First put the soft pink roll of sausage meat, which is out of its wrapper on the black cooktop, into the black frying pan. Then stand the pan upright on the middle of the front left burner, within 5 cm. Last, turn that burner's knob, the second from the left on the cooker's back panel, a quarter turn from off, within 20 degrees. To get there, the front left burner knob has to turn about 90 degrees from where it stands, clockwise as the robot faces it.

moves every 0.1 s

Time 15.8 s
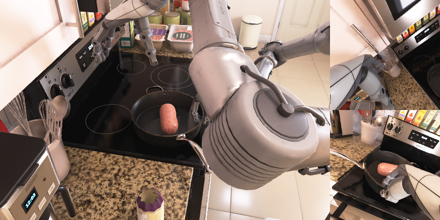C538 R536674454492597475404499526001t518548632i525565635m507566635r488569631e618644529 L479576398500600500598500479103t509510633i525388635m507387635r489387631e528557311

R509499498t501513495
Rt500512495i498490497r500498500
Rt500512495m500496499
Rt500512495
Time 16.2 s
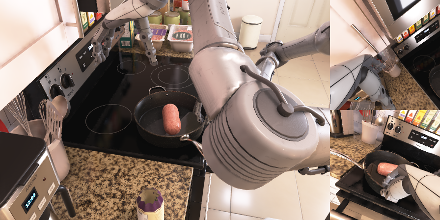C538 R538674454493597475404500526000t519549632i524565635m506565634r488568631e619644529 L479576398500600500598500479103t509510633i525388635m507387635r489387631e528557312

Rt500509496i499493498m500497499
R502498499t500503499i500498499m500499499r500499500
R502497499t500499500i500501500m500500499r500501500
R501495499m500501500
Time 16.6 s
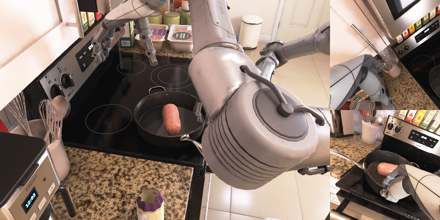C538 R538673454493597475403500526001t518548633i524566635m506566634r488569631e619644529 L479576398500600500598500479103t509510633i525388635m507387635r489387631e528557311

R501492499t500499500i500501500m500501500r500501500
R500489500m500502500r500502500
R499485500t500498500i500503500m500503500r500504500
R496476500501499500500t498489500i500507500m500507500r500507500e484486504
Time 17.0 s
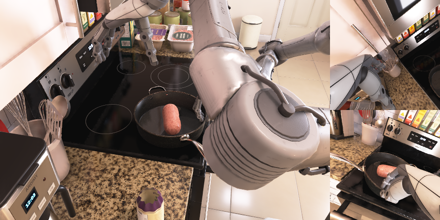C538 R538669454493597475404500526006t518545633i524567635m506568634r488571631e617642530 L479576398500600500598500479103t509510633i525388635m507387635r489387631e528557311

R491467501503498501500t497480500i500510500m500510501r500509500e476479505
R479463503510494504500t496479501i500512500m500513501r500511500
R466463504516489507500t497485501i500510500m500510501r500509500
R457469504520486509500i500505500m500505500r501505500
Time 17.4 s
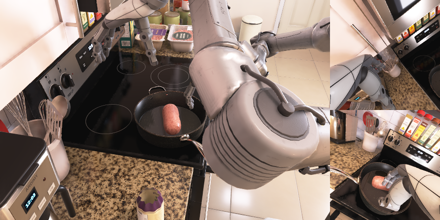C538 R528655456489599487402491517040t514525634i524580635m506581635r488583631e604632531 L479576398500600500598500479103t509510633i525388635m507387635r489387631e528557312

R453476503522485510500i500501500r501500500
R452483502522484511500t500499500i500498500m500499500e469477493
R453488501522484512500m500498500r500497500e474480493
R453490501521484512500r500497500e476483491
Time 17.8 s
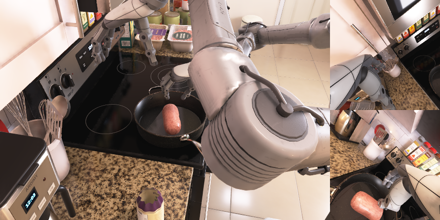C538 R506647458474595515404476488042t514522634i524581635m506581635r489583631e590621528 L479576398500600500598500479103t509510633i525388635m507387635r489387631e528557311

R453491501521484511500e478486490
R453492501522484511500m500499500e480487490
R453492501522484512500e482488490
R453492502522484512500e483488490
